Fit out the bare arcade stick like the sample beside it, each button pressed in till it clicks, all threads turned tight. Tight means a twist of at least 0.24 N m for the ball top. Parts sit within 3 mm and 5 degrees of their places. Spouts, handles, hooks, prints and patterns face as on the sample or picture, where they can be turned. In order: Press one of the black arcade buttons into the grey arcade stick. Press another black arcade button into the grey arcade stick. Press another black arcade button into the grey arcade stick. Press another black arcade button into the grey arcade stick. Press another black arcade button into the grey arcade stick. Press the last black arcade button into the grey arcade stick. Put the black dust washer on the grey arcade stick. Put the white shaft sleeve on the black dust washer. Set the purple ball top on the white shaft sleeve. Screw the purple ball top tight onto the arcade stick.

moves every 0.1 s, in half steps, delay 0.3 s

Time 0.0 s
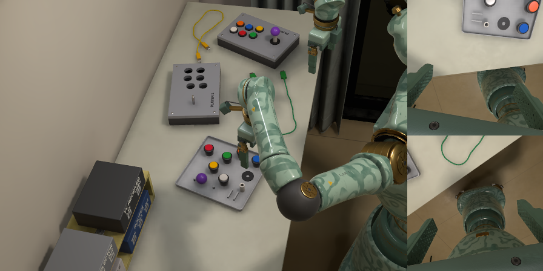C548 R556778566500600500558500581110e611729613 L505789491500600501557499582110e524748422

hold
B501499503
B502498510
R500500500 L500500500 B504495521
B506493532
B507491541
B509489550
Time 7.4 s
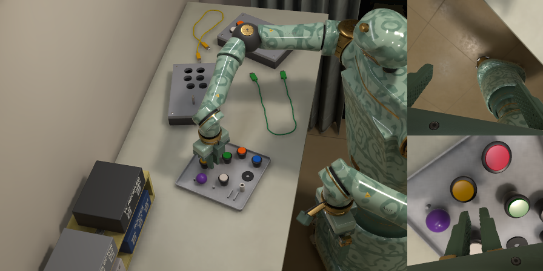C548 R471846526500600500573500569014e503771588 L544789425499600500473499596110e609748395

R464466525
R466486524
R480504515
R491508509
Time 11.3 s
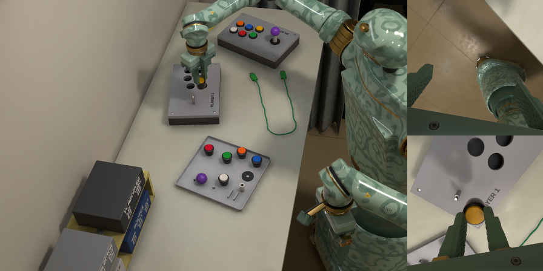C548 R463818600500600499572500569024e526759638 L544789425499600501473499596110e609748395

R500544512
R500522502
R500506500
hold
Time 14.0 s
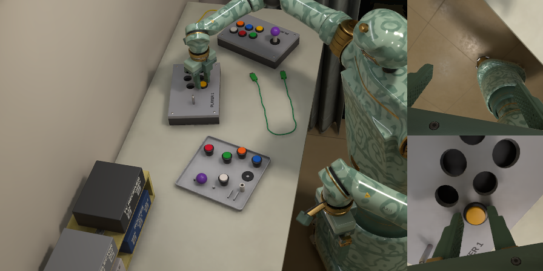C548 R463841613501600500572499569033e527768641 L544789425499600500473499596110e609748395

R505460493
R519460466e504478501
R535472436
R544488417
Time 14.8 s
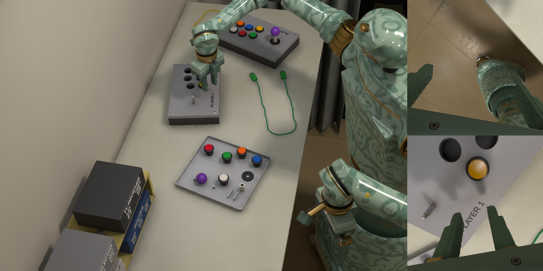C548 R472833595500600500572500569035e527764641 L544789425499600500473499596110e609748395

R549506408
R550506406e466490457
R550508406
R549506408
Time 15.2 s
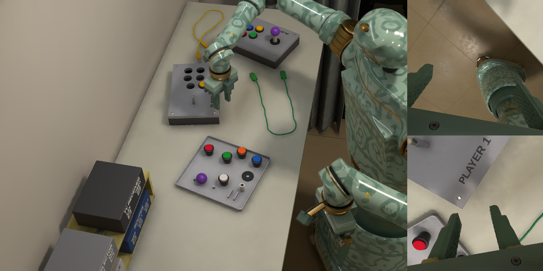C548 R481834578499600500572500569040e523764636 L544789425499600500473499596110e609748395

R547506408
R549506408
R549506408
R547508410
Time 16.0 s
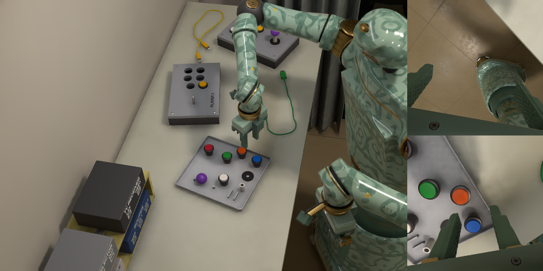C548 R503837535500600501572500569040e506763604 L544789425499600500473499596110e609748395

R503504496
R502500500
hold
R500502500
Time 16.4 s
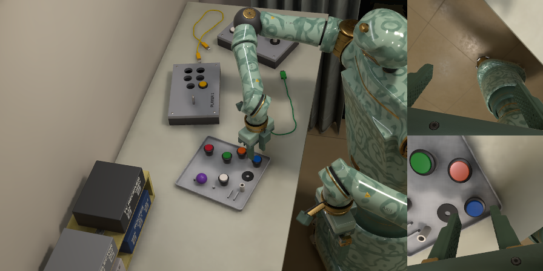C548 R506840530500600500572500569040e504765599 L544789425499600500473499596110e609748395

R500512500
R500524498
R500526498
R502522500
R502512500
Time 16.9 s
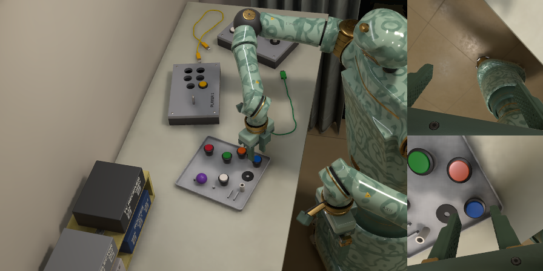C548 R506843530500600500572500569040e504767599 L544789425499600500473499596110e609748395

hold
R500500500
R500500500500500500474
hold
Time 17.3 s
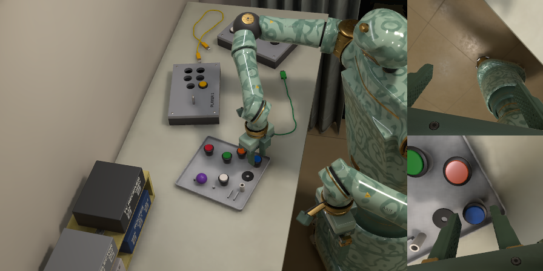C548 R506846529500600500572500569040e504769598 L544789425499600500473499596110e609748395

hold
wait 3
R502478502
R499454506
R488436525
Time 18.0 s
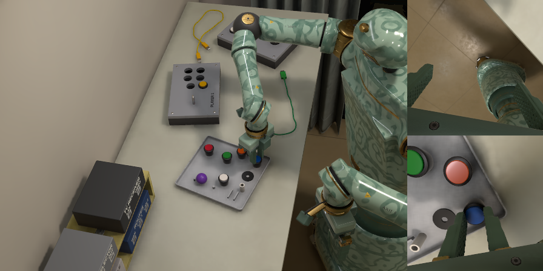C548 R506846529500600500572500569024e504769598 L544789425499600500473499596110e609748395

R479434548
R468454572
R457478589
R454492595
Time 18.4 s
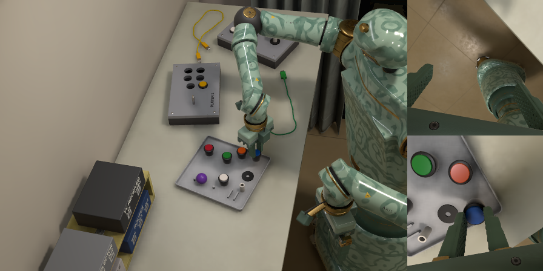C548 R504838532500600500572500569024e505764602 L544789425499600501473499596110e609748395

R454494595
R454494595
R454494597
R454494597
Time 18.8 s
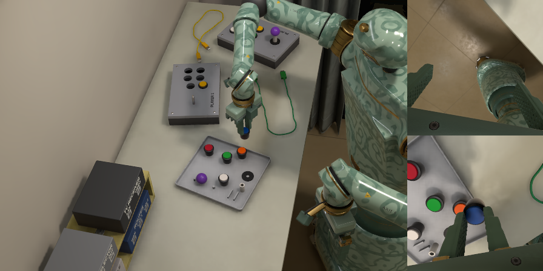C548 R495831552500600499572500569024e514761623 L544789425499600501473499596110e609748395

R452494596
R452492596e533498539
R452494596
R452494596
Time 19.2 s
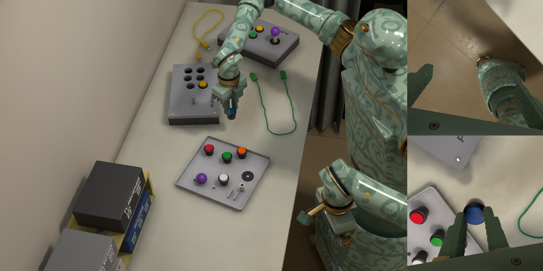C548 R485830573501600499572500569024e523762635 L544789425499600501473499596110e609748395

R452494596
R452494596
R452494596
R454496595
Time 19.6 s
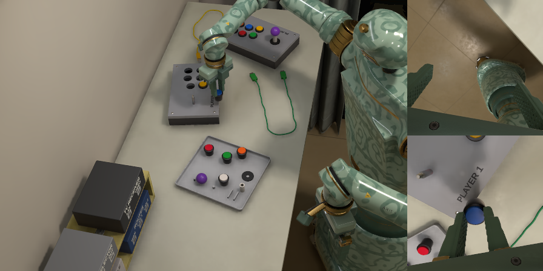C548 R474829595501600499572500569024e529763642 L544789425499600500473499596110e609748395

R457498589
R468508566
R480514540
R489510519
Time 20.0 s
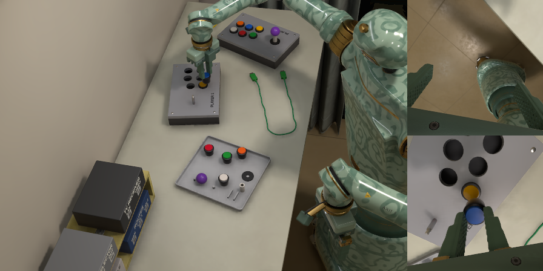C548 R465828615501600499572500569024e530764643 L544789425499600500473499596110e609748395

hold
hold
hold
R500514500
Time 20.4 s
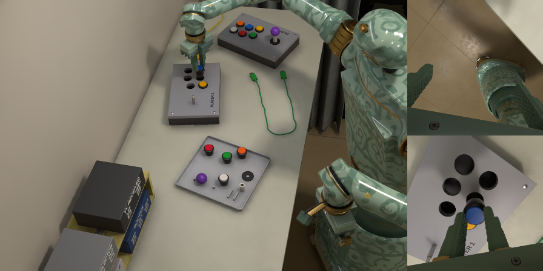C548 R461830623501600500572499569024e529765643 L544789425499600500473499596110e609748395

R500526500
R500528500
R502526500
R502526500
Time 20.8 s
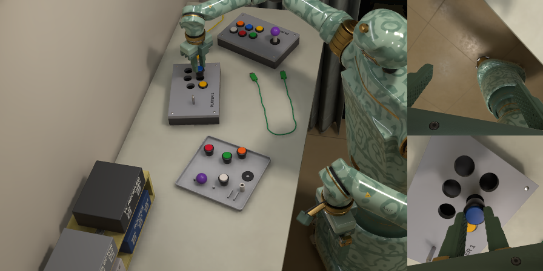C548 R461832623501600500572499569024e529766643 L544789425499600500473499596110e609748395

R500524500
R500522500
R500518500
R500516500
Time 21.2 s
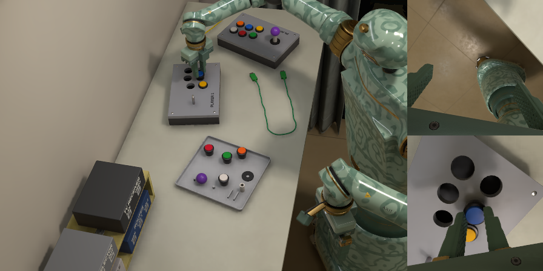C548 R461839623501600500572499569024e528768642 L544789425499600500473499596110e609748395

R500520500
R500522500500500500500
hold
hold
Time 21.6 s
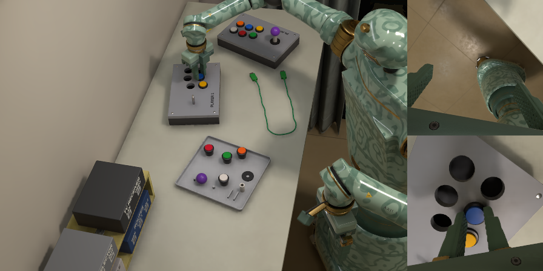C548 R461840623500600500572500569024e528769642 L545789425499600501473499596110e609748395

R502512502e500496500
R502502502498500498510
R500500500500500500509
R500498500500500500500
hold
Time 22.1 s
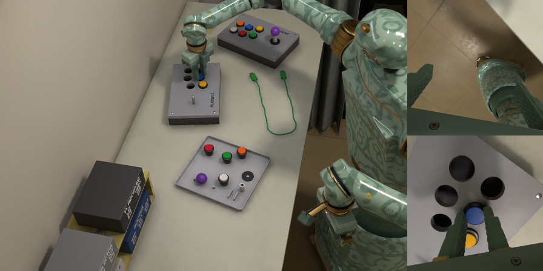C548 R461840623500600501573500569024e528768642 L545789425499600501473499596110e609748395

R500494500
R500478498
R505462493
R517462466500498500500
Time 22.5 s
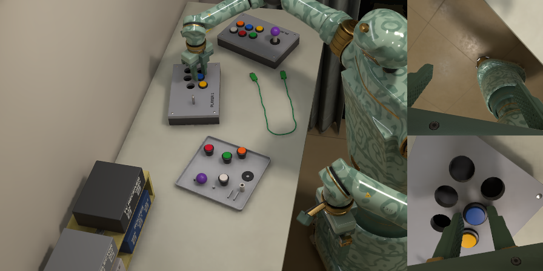C548 R461841623501600500573499569033e528768642 L544789425499600500473499596110e609748395

R527470437500496500500
R534486418500496500500
R539500409500494500507
R539506407500494500500
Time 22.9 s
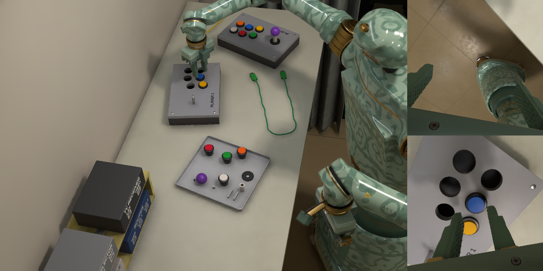C548 R463834618500600500572500570033e529765643 L544789425499600500473499596110e609748395

R540506405498494500500
R540506405498494500500
R539506407500494500500
R540506405500494498500e467486461
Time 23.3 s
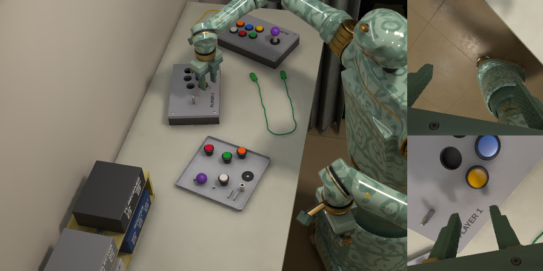C548 R471833598500600501569500572040e527765640 L544789425499600500473499596110e609748395

R540506405498494498500
R537506406498494500500
R539508407498496500500
R539506407498496500500
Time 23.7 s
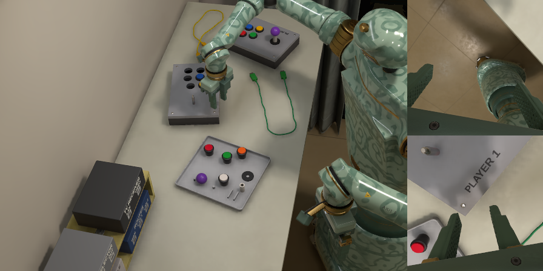C548 R479835577500600501565499576040e520762632 L544789425499600500473499596110e609748395

R539506407498494500500
R537508408498494500500
R534510416500494500500
R525516439
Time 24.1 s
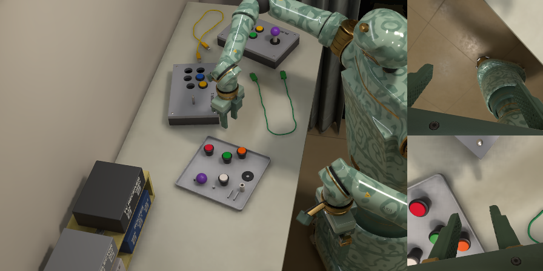C548 R487836556500600500563500578040e512762619 L544789425499600500473499596110e609748395

R515520464498498500500
R506512485
hold
hold
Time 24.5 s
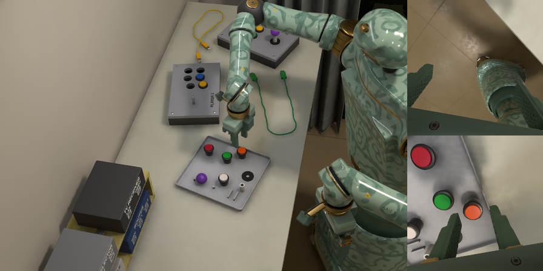C548 R493839541500600501560499580040e507763608 L544789425499600500473499596110e609748395

R500512502
R500526502
R502528502
R502522502
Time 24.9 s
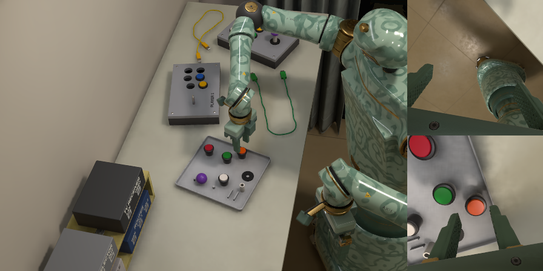C548 R494841539500600500560500580040e506765607 L544789425499600500473499596110e609748395

R500512500
hold
hold
R502498502500500500474
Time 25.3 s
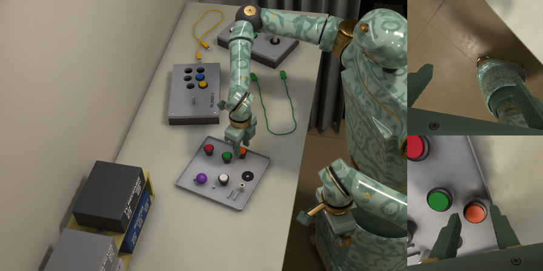C548 R494846539500600500560500580040e506768606 L544789425499600500473499596110e609748395

hold
hold
hold
hold
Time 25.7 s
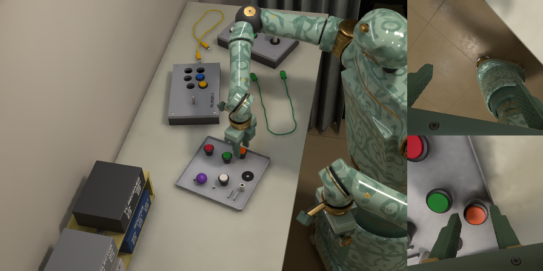C548 R494846539500600500560500580025e506768607 L544789425499600500473499596110e609748395

hold
R500480500
R499456504
R493438523
R485434546500502500500
R476452571500504500500
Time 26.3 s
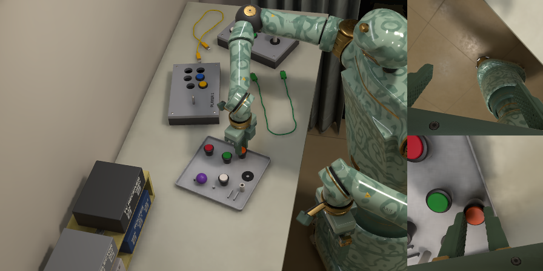C548 R494845539500600500560500580024e506767607 L544789425499600500473499596110e609748395

R469478589502504498500
R466492596502506498500
R466492596502506500500
R466492598502504502500
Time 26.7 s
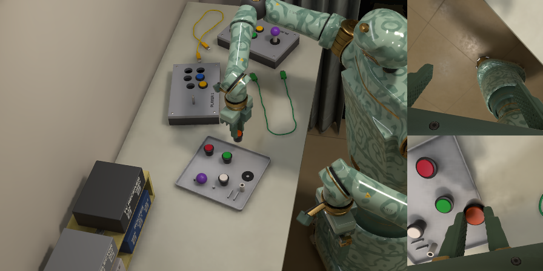C548 R490832551500600499561501579024e513761620 L544789425499600501473499596110e609748395

R466494598500504502500
R466494596500506500500
R464494596502506500500e535500539
R464494596502506500500
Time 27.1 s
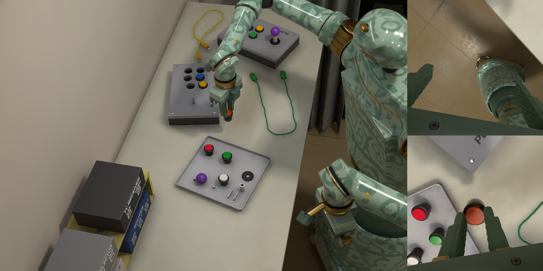C548 R482831573500600500564500577024e522762634 L544789425499600501473499596110e609748395

R466492596502506500500
R466494598502506500500
R464494598502504500500
R464492598502504500500
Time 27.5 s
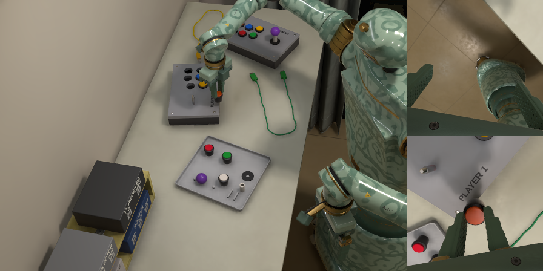C548 R475829594500600499567500574024e529763642 L544789425499600501473499596110e609748395

R464492596502506500500
R465496594502506500500
R467500588502504502500
R477508565502504502500
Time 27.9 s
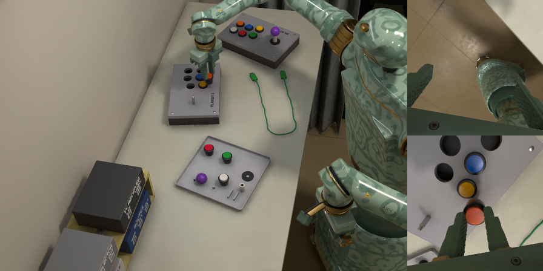C548 R468828613501600499570500572024e532764645 L544789425499600500473499596110e609748395

R487514538
R492510517
hold
hold
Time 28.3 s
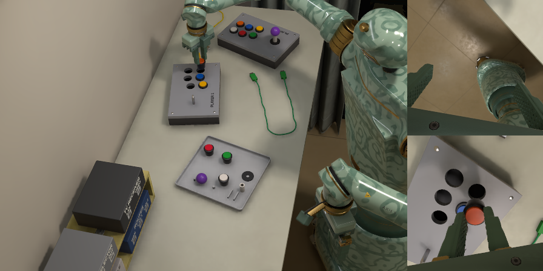C548 R462829632500600500573500569024e532766645 L544789425499600500473499596110e609748395

hold
hold
hold
R500500498
hold
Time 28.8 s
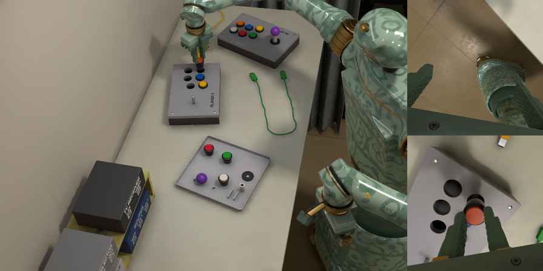C548 R461830633500600500572500569024e532766645 L544789425499600500473499596110e609748395

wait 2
R502512500
R502524500
R500528502
R500526502
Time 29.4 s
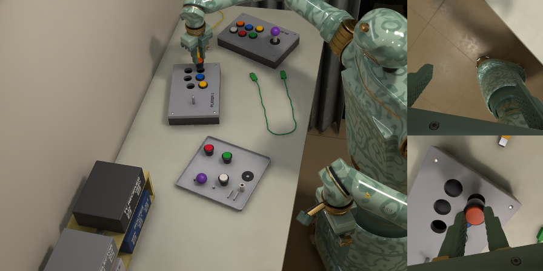C548 R461830633500600500572500569024e532766645 L544789425499600500473499596110e609748395

R502524500
R500526500
R500524500
R500518500
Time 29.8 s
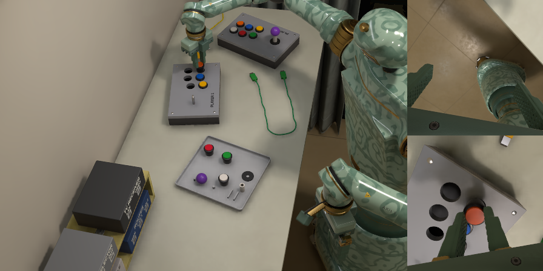C548 R461836633500600500572500569024e531768645 L544789425499600500473499596110e609748395

R500516500
R498520500
R498522500
hold
